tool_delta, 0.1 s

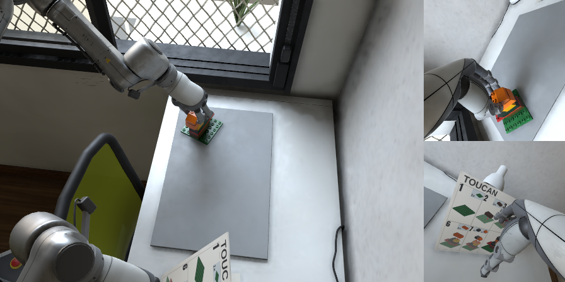R -119 734 183, 0 100 0, 94 0 -33, 104, tips 9 -10 133, 25 112 135, 7 113 135, -11 113 131. L -40 864 708, 14 96 24, -87 1 50, 26, tips 15 -28 134, 26 -69 136, 6 -70 134, -11 -47 60. Base. Camera 1764, 1 81 58, 100 -1 0

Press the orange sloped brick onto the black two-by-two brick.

R501500500500500500500 L502500511500500500485t503468489i497518494m500514495r500501500 B500500500
